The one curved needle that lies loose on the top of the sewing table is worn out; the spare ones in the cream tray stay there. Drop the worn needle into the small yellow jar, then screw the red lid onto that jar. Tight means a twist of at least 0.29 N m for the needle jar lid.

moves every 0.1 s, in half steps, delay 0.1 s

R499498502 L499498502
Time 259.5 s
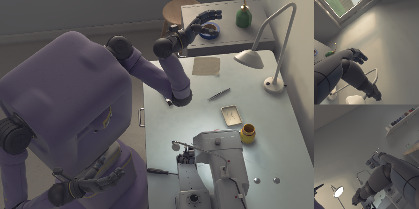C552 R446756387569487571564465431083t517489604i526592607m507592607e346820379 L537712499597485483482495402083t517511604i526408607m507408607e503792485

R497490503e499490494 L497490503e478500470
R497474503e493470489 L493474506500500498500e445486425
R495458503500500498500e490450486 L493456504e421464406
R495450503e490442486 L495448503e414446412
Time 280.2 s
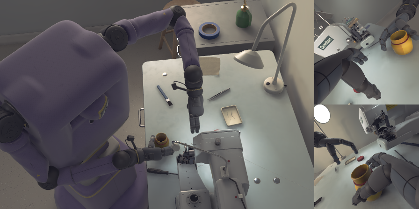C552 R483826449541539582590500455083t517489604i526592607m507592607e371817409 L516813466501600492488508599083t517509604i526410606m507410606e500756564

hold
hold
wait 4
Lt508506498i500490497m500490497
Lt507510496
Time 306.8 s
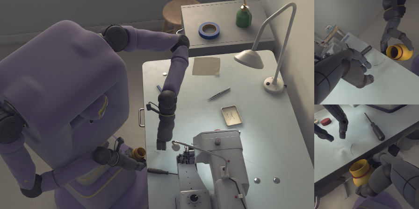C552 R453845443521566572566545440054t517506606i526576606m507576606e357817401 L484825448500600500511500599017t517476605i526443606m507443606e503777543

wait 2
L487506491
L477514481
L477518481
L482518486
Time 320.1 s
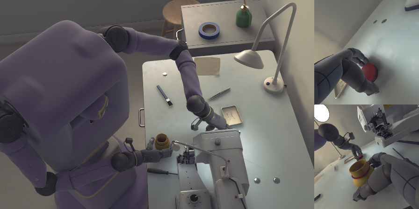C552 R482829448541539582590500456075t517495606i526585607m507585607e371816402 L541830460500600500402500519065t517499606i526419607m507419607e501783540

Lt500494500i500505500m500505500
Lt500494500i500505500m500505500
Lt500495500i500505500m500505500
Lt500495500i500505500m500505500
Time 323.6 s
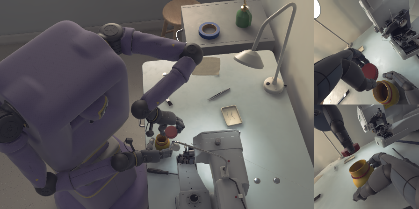C552 R481829448541539582590500456075t517495606i526585607m507585607e371816402 L491806450500600500405500469044t517489606i526429606m507429606e513750499

L472510496500482500500e489498466
L475508498500484500500e491496471
L475508500500486500500e491496473
L484504500500490500500e493498481
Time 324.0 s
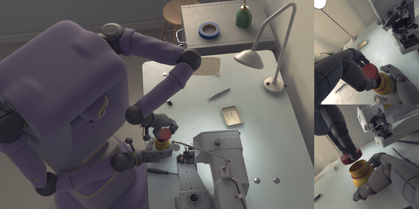C552 R481829448541539582590500456075t517495606i526585607m507585607e371816402 L485809450500600500410500456044t517489606i526429606m507429606e511749492

L492500500e496500493
hold
hold
hold
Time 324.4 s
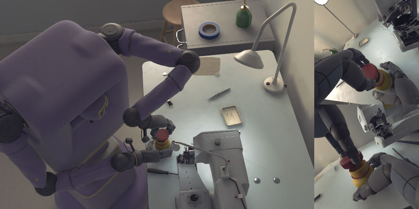C552 R481829448541539582590500456075t517495606i526585607m507585607e371815402 L483810449500600500412500452044t517489606i526429606m507429606e510749489

hold
hold
L499500502
hold
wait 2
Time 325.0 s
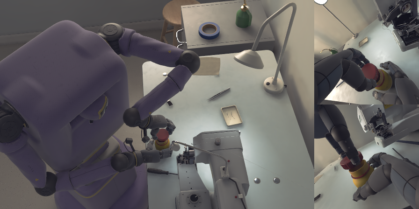C552 R481829448541539582590500456075t517495606i526585607m507585607e371815402 L483810450500600500412500452044t517489606i526429606m507429606e510749490

L495502497e498496492
L493508496e497494488
L493510496e495492487
L493508498e495492489
L496506499e499496494
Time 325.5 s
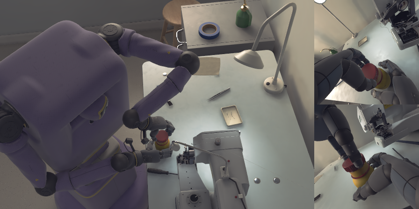C552 R481829448541539582590500456075t517495606i526585607m507585607e371815402 L482812449500600500412500452044t517489606i526429606m507429606e509748488

L499506502
L499508502
L499510502
hold
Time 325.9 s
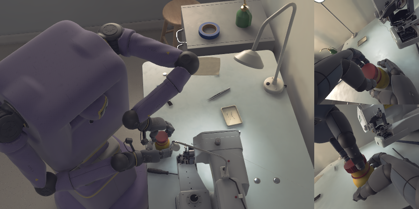C552 R481829448541539582590500456075t517495606i526585607m507585607e371815402 L482813449500600500412500452044t517489605i526429606m507429606e509747487

hold
L499502502
L498498500
L496498501
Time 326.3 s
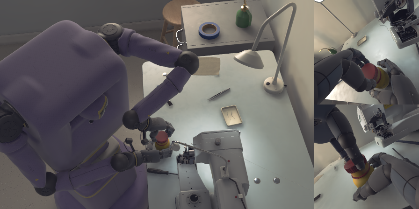C552 R481829448541539582590500456075t517495606i526585607m507585607e371815402 L482813448499600500412499452044t517489605i526429606m507429606e509747487

L494498499
L496500501
L498504500
L499508502
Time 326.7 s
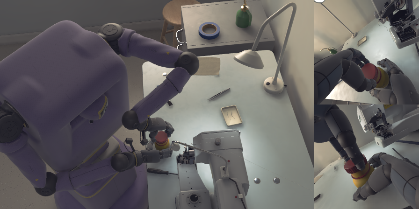C552 R481829448541539582590500456075t517495606i526585607m507585607e371815402 L481813448500600500412500452045t517489605i526429606m507429606e509748486

L497510503
hold
hold
L498500500
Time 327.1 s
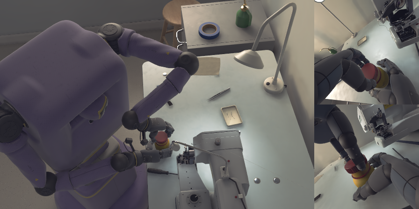C552 R481829448541539582590500456075t517495606i526585607m507585607e371815402 L481813448500600500412500452044t517489605i526429606m507429606e509748487

L499492502
L499494502
L496494501
hold
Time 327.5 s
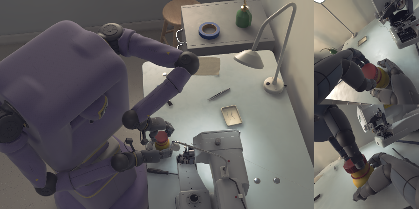C552 R482829448541539582590500456075t517495606i526585607m507585607e371815402 L481812448500600500412500452044t517489605i526429606m507429606e509747487

L496498499
L496502499
L498504500
L499504502e501512504
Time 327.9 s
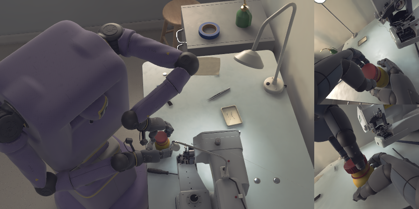C552 R481829448541539582590500456075t517495606i526585607m507585607e371815402 L481812448500600500412500452044t517489605i526429606m507429606e509748486

L499504502
L498506500
L498508500
hold
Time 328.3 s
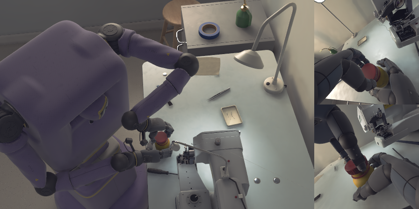C552 R481829448541539582590500456075t517495606i526585607m507585607e371816402 L481813448500600500412500452044t517489605i526429606m507429606e509749486

hold
L498498500
L499490502
L501488504
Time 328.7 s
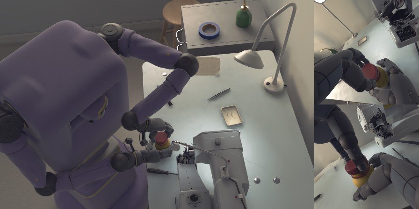C552 R481829448541539582590500456075t517495606i526585607m507585607e371816402 L481813448500600501412501452044t517489605i526430606m507430606e509749486

L501488504e503482503
L500492502
hold
hold
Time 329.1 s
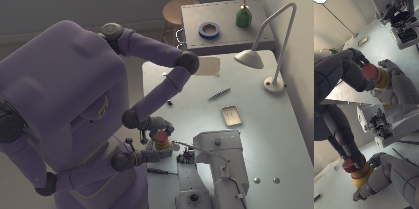C552 R481829448541539582590500456075t517495606i526585607m507585607e371815402 L481811449500600500412500452044t517489605i526430606m507429606e509747487

hold
L500496502492500508500e508484517
L503498503488500517500e514472532
L503498503491500513500
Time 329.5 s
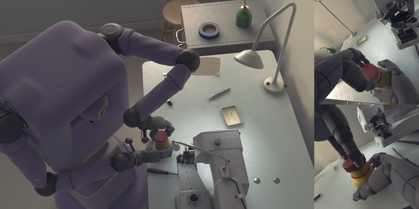C552 R481829448541539582590500456075t517495606i526585607m507585607e371816402 L482811448495600497412494452044t517489605i526430606m507429606e510745488

L500498500
hold
hold
hold
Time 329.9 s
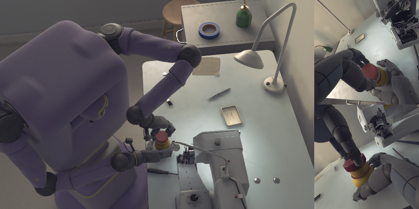C552 R481829448541539582590500456075t517495606i526585607m507585607e371816402 L482811448492599494413490453044t517489605i526430606m507429606e511743491

L496500501
L496504501i500518496m500510499
hold
hold
hold
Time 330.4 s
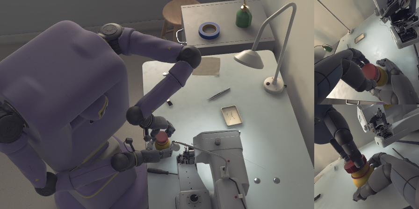C552 R481829448541539582590500456075t517495606i526585607m507585607e371816402 L482812448492599494413490453044t517489605i526429606m507429606e511744491

L498500500
L496502501
L496504501
L498504500
L498502500
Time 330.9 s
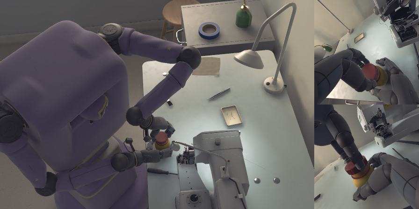C552 R481829448541539582590500456075t517495606i526585607m507585607e371816402 L482813448492599494413490453044t517489605i526429606m507429606e511744491

L498502500
hold
hold
hold
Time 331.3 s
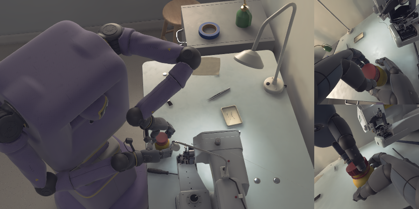C552 R481829448541539582590500456075t517495606i526585607m507585607e371816402 L482814448492599494413490453044t517489605i526429606m507429606e511745491

Rt500504500i500495500m500495500 L498500500
L498502500
Rt500504500i500495500m500495500 L498504500
Rt500503500i500495500m500495500 L498504500
Rt500504500i500495500m500495500
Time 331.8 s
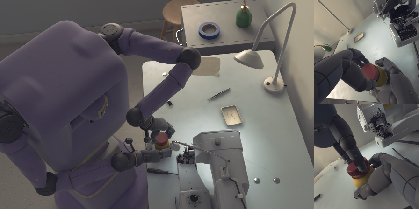C552 R481829448541539582590500456066t517499606i526581607m507581607e371816402 L482815448492599494413490453044t517489605i526429606m507429606e511745490

Ri500495500m500495500 L499504502500500502500
Rt499503500i500495500m500495500
Rt499498500i500495500m500501500
Ri500495500m500501500
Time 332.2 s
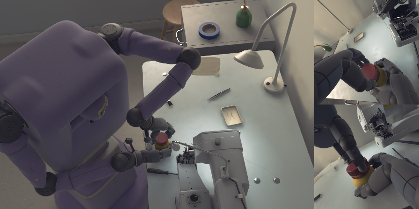C552 R482829448541539582590500456059t517501606i526576607m507576607e371816402 L482815448492599494413490453044t517489605i526429606m507429606e511745491

Rt500506500i500496500m500498500
Rt501514500i500491499m500495500
Rt501523499i500484498m500492499
Rt501526497i500481496m500489498
Rt501526497i500479496m500488498
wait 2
L496502501t501486499i500509499m500505500
L496498501502500500500t500501500i500501500m500501500
L496498501506500490500t500502500i500498500m500498500
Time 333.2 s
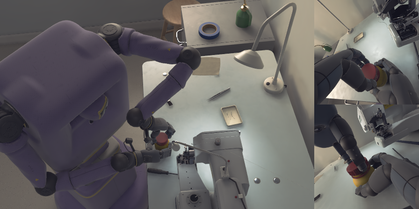C552 R481829448541539582590499455054t517505606i526574606m507574606e371816402 L482815448492599494413490452045t517490605i526429606m507429606e511745491

L496496499510500483500t500503500i500496500m500496500e487520472
L496496499507500488500t500506500i500494500m500494500
Lm500495500
Lt499502500i500499500m500499500
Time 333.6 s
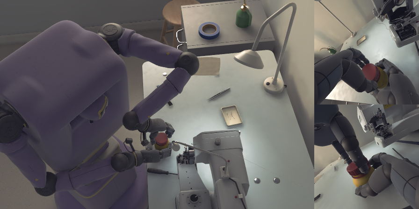C552 R481829448541539582590500456054t517505606i526574606m507574607e371815402 L481814448500600500412499452053t517494606i526425606m507425606e509748486

Lt499499500i500501500m500501500
Lt500494500i500505500m500505500
Li500505500m500505500
Lt500495500i500505500m500505500
Lt500496500i500505500m500505500
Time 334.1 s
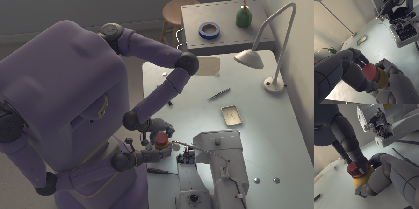C552 R481829448541539582590500456054t517505606i526574606m507574607e371815402 L481814448500600500412500452050t517493606i526427606m507427606e509748486

Lt500499500i500501500m500501500
Rt499526497 Lt500489499i500506499m500503499
Lt501479497i500513497m500506499
Lt502473495i500518496m500509499
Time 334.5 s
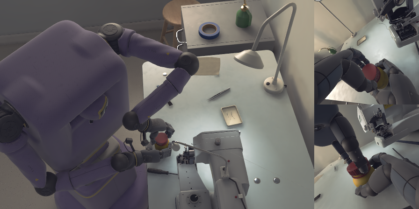C552 R481829448541539582590500456054t517505606i526574606m507574607e371815402 L482814448500600500412500452047t517492606i526429606m507429606e509748486

Lm500509499
Lt502473494i500520495m500511498
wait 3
L498500500
L498502500
L499502502
L499502502502500500500
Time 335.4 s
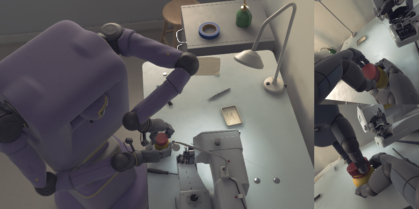C552 R481829448541539582590500456054t517505606i526574607m507574607e371815402 L481815448500600499412499452044t517490605i526430606m507430606e509748486

hold
hold
L500500500500542500500e502468501
L500500500500584500500
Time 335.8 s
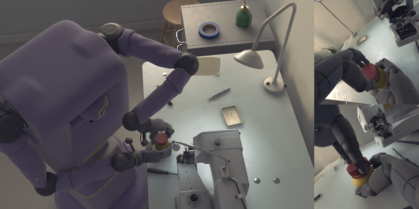C552 R481829448541539582590500456054t517505606i526574607m507574607e371815402 L481815448500600500412500452044t517490605i526430606m507430606e509748486

L499502502500600502500
L499502502500600502500
L499502502500600502500
L499502502500600502500
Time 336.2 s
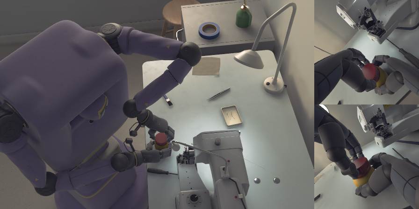C552 R481829448541539582590500455054t517505606i526574606m507574607e371815402 L482815448500600500402500518044t517490605i526430606m507430606e512739493

L499502502500600502500
L496502501500600502500
L496502501500600502500e503460578
L497502503500596502500t503473495
